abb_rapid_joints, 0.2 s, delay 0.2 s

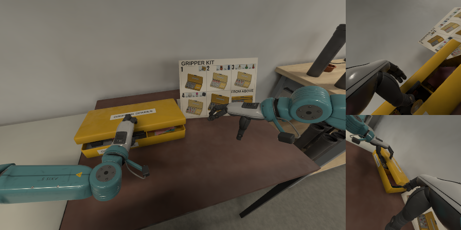R joints 80 92 -75 132 84 -34 4, 443 -281 152, 21 16 -96, 76 60 26, 96, tips 15 -12 123, 21 105 125, 4 106 125. L joints 84 30 -108 121 -21 -83 103, 546 40 113, 72 -15 -68, -67 14 -73, 45, tips 15 -17 124, 21 -77 125, 4 -77 125. Torso joints 254. Base. Head -14 41. Camera 171 -21 496, 73 -19 -66, -25 -97 0
T_ROB_R: MoveAbsJ [80.1,91.8,-74.7,131.8,84.4,-34.0,3.6], vmax, fine, tool0;
T_ROB_R: g_MoveTo 96.0;
T_ROB_R: Set_thumb [15.3,-12.5,122.9];
T_ROB_R: Set_index [21.3,104.5,124.6];
T_ROB_R: Set_middle [4.0,106.3,125.5];
T_ROB_L: MoveAbsJ [84.1,29.9,-107.6,121.0,-21.1,-83.2,103.1], vmax, fine, tool0;
T_ROB_L: g_MoveTo 45.3;
T_ROB_L: Set_thumb [15.0,-16.7,124.4];
T_ROB_L: Set_index [21.3,-76.7,125.4];
T_ROB_L: Set_middle [4.3,-77.3,125.2];
Set_torso [253.9];
Set_base [0.0,0.0,0.0];
Set_head [-14.4,41.3];

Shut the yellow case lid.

T_ROB_R: Set_thumb [15.7,-12.7,123.3];
T_ROB_R: Set_index [21.3,105.8,124.6];
T_ROB_R: Set_middle [4.1,106.7,125.4];
T_ROB_L: MoveAbsJ [82.1,29.6,-108.7,119.7,-25.1,-83.6,104.4], vmax, fine, tool0;
T_ROB_L: g_MoveTo 43.7;
T_ROB_L: Set_thumb [14.5,-18.2,124.3];
T_ROB_L: Set_index [20.6,-76.2,125.5];
T_ROB_L: Set_middle [4.3,-77.1,125.1];
Set_base [0.0,-0.1,0.0];
Set_head [-14.5,41.3];
